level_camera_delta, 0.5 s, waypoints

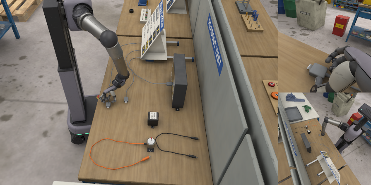R -185 1121 1028, 1 77 -64, -100 0 -2, 23, tips 13 15 90, 14 65 91, 5 36 62, -8 34 56. Base. Camera 1135, 0 71 71, 100 0 0

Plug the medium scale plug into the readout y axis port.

R500510500500500499500t500502500i500498500m500501499r500500500 B500500500
